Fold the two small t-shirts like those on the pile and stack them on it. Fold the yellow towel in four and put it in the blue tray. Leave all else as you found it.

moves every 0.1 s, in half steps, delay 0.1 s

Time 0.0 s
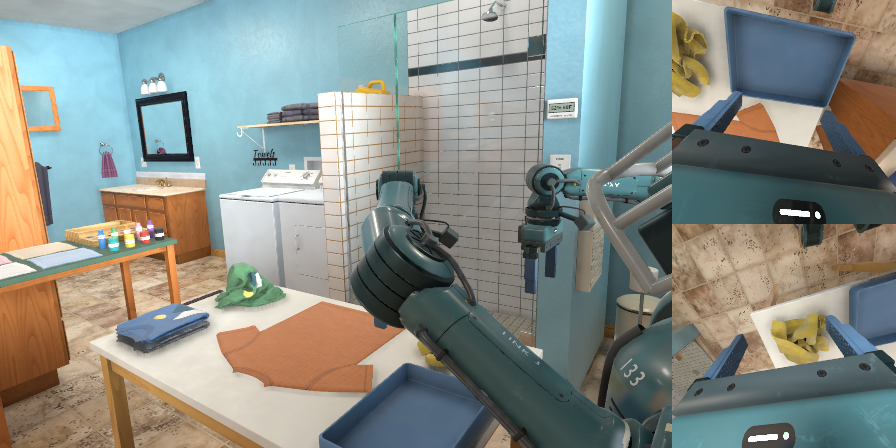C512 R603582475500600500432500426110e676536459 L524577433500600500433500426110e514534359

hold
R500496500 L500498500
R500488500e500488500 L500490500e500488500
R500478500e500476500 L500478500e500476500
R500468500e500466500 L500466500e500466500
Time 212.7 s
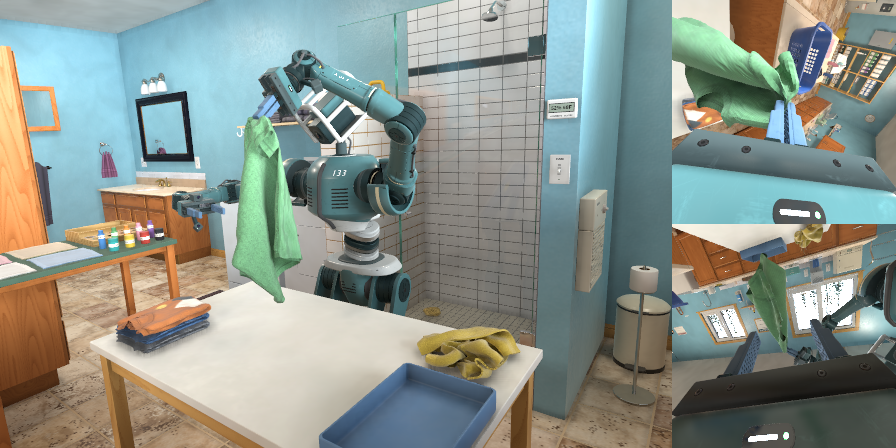C512 R399556602568510427573500568070e391553711 L454489520451562439462421452003e543495538

R500502500
R501504497503500501500
R500510496505500502500
R500514494508500503500
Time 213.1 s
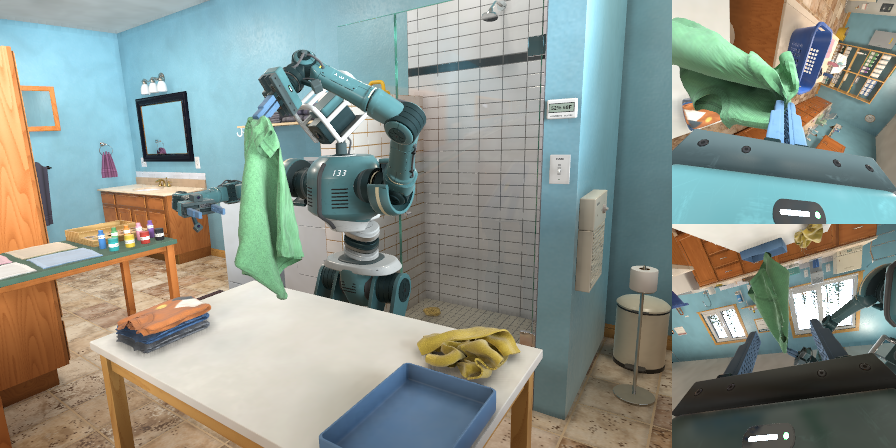C512 R400557602568511427573500568070e391553711 L454489520451562439462421452003e543495538

R497520493511502506500
R496524489514502507500e497520488
R495530487516502507500
R493534483516504509500
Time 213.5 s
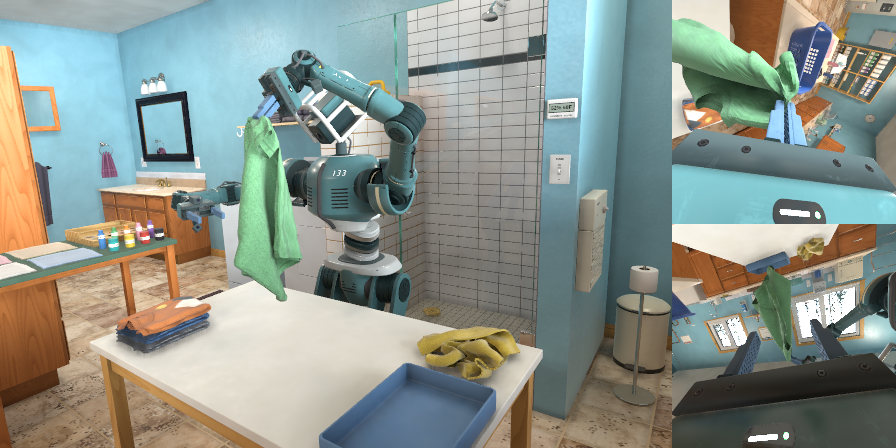C512 R399560600566519428574498567070e390556709 L454489520451562439462421452003e543494538

R490536480517508510500
R485536478520510511500e494520479
R481538475522512513500e491522473
R477538470523514514500e491518471
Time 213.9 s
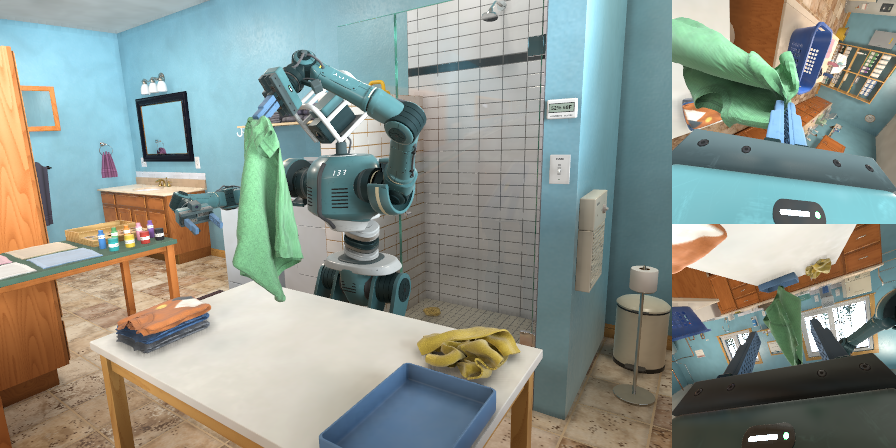C512 R397568596561533428577494563070e389560705 L454489520451562439462421452003e543494537

R471536466522518517500e490518465
R465532462520520518500e490516465
R462528459520524518500e489512461
R461524455518528519500e490514459
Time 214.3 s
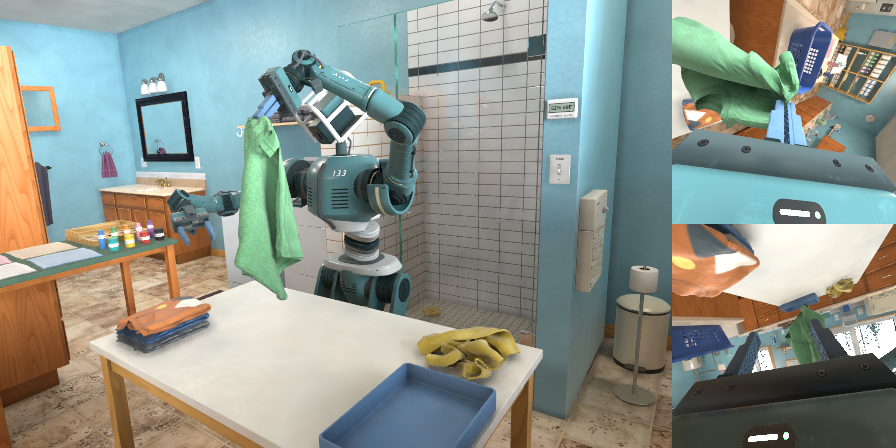C512 R391576589548551428585494553070e387564698 L454489520451562439462421452003e543495538

R470524452519532514500e490514454
R489528451521532509500e491512450
R508530451522534506500e492510447
R519526451519536503500e494508447
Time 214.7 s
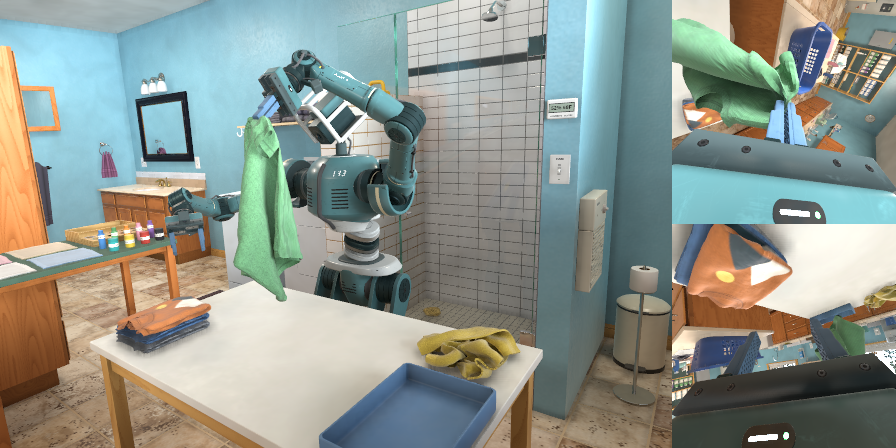C512 R386582578527565429595497532070e385567688 L454489520451562439462421452003e543495538

R523516450512536504500e495506444
R523504445507538506500e495504439
R523498445500538506500e496500441
R527496444494538511500e498500442
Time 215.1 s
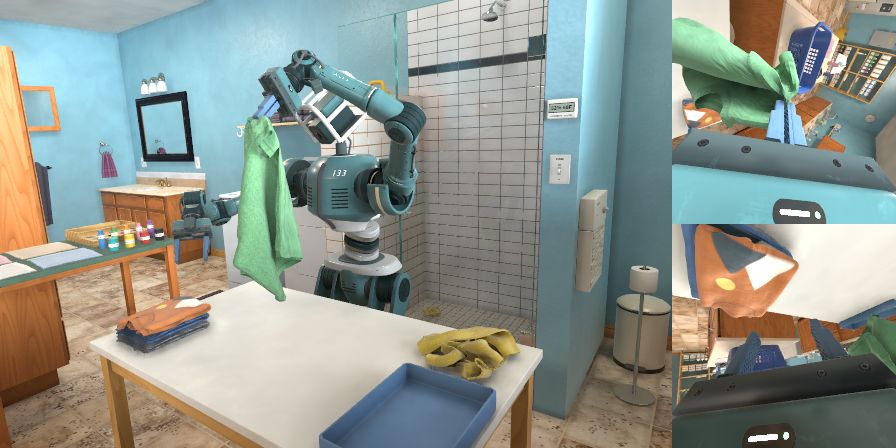C512 R390585567505573432600498506070e384568676 L454489520451562439462421452003e543495538

R532496446489534515500e502500441
R537492448485528517500e504500440
R541484451479524517500e507498441
R546472454472522516500e508498445
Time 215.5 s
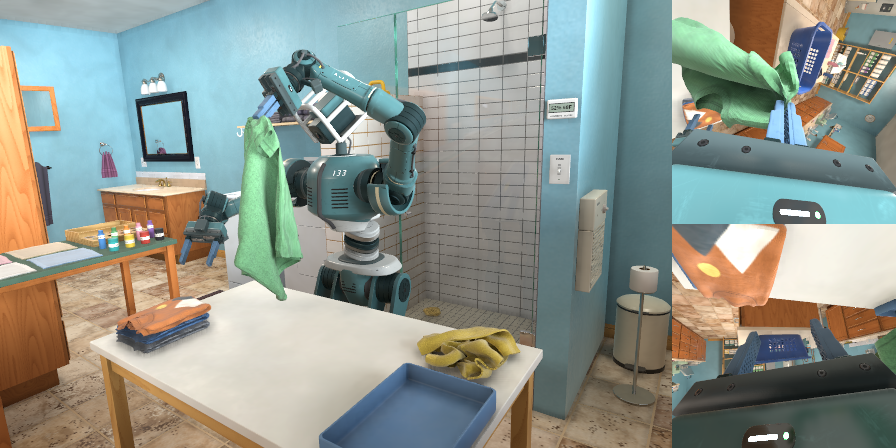C512 R397584556481568429598508482070e384568663 L454489520451562439462421452003e543495538

R551464456468518513500e509496447
R557456460463512510500e510492449
R563448464460508507500e510490451
R569448472459504506500e511488452
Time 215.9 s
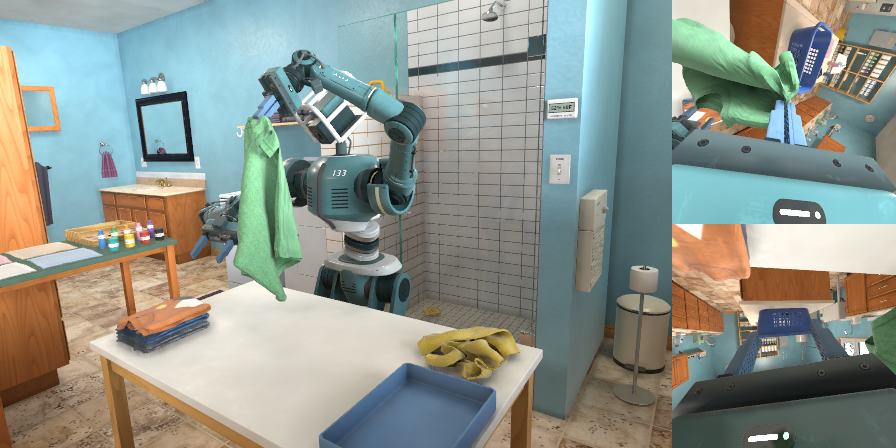C512 R408577546465548419594512467070e386567651 L454489520451562439462421452003e543495538

R576452480461500505500e514488454
R587466491465496503500e517490452
R594484503473492502500e518492454
R591500513480490504500e518492458
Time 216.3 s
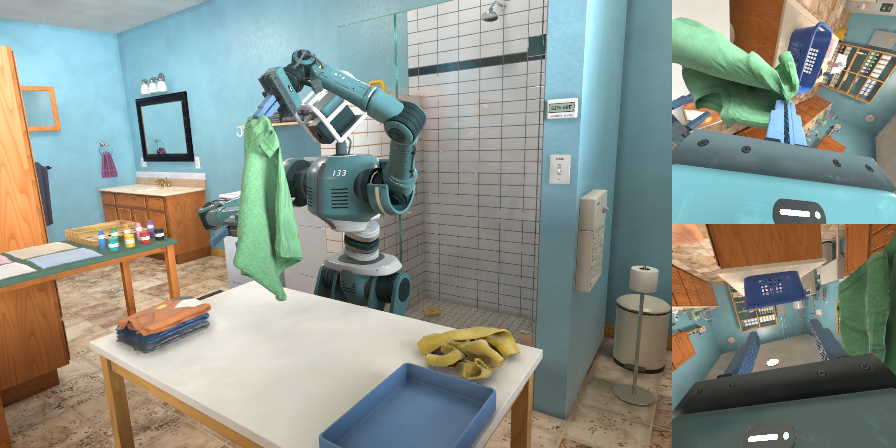C512 R424567542463522410593505464070e389564641 L454489520451562439462421452003e543494538

R580502517484490504500e517492463
R570502519486490502500e515492468
R561502518486490502500e513494473
R550502517487492501500e512492476
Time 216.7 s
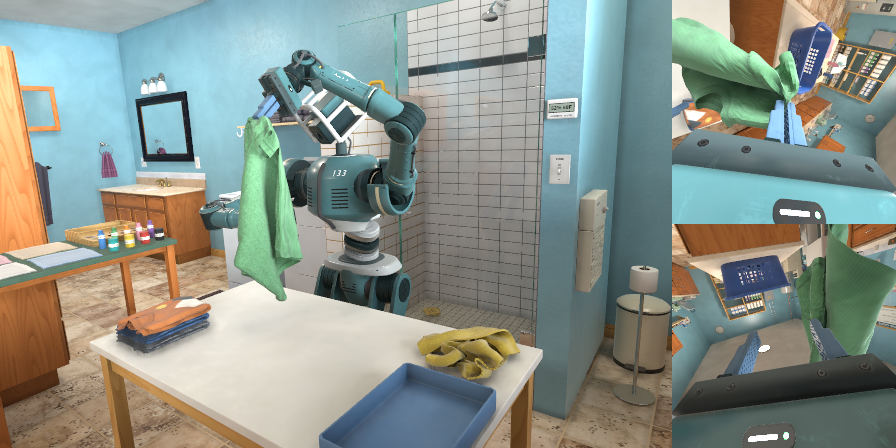C512 R442567545470509405595503470070e393563633 L454489520451562439462421452003e543495538

R541500516491492499500e511494480
R531500513493494499500e507496486
R521500509496496500500e507500491
R511500506497498499500e504498494
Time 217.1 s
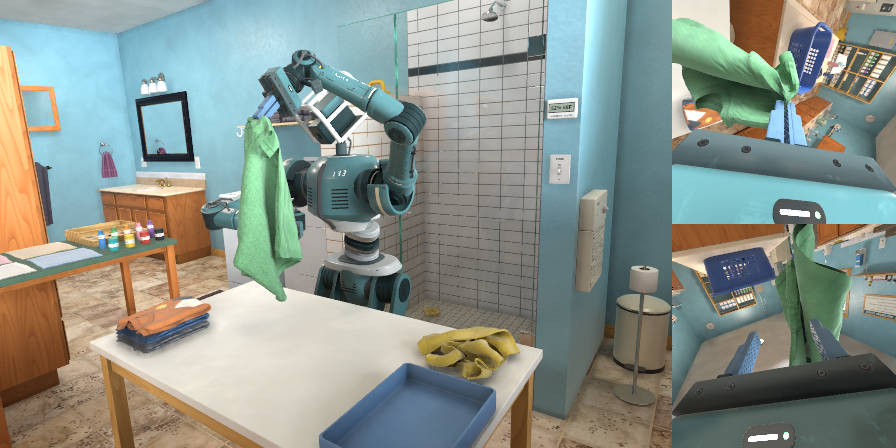C512 R452568549475501403597500475070e395562628 L454489520451562439462421452003e543495538

hold
hold
hold
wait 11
R498500490500500500492
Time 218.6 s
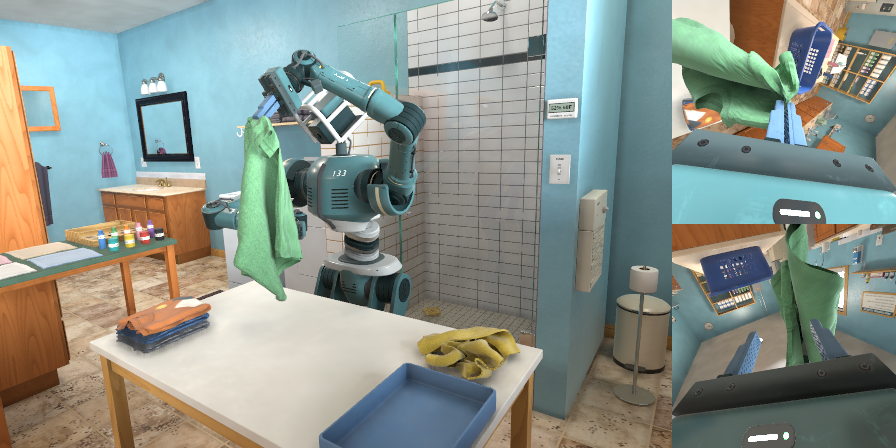C512 R453568549476500403597500476070e395561628 L454489520451562439462421452003e543495538

R496498480500500500484
R496498474
R497498471500500500486
R496498469
